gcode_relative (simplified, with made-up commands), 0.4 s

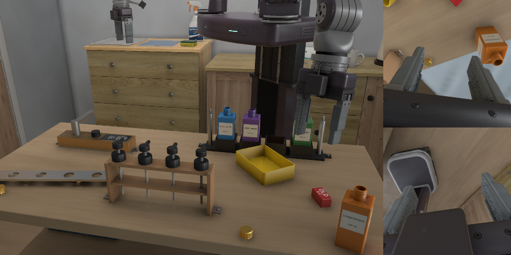R 355 -392 262, 0 0 -100, 0 -100 0, 94. L 360 600 183, 17 6 -98, -15 99 4, 62. Base. Camera 899 999 453, -49 -79 -38, -85 53 -2

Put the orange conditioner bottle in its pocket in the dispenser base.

T1 G91 G1 X0.0 Y0.5 Z0.2
T2 G91 G1 X11.1 Y91.5 Z-18.1 A-2.1 B-3.4 C12.5 S62.4
